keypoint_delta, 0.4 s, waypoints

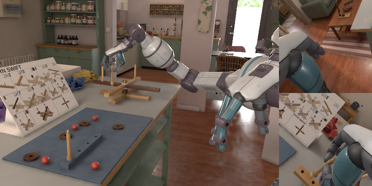R -146 288 1372, -9 100 0, -99 -9 8, 0, tips 24 44 132, 28 70 135, 9 56 78. L 236 241 515, 0 100 0, 90 0 44, 119, tips 21 14 152, 30 -130 154, 6 -130 154. Base. Camera 1331, 1 28 96, 100 -3 0

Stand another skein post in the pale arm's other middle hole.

R502516519504500501496500503t501505498i500496498m500500500 L500500500500500500500500500 B500500500
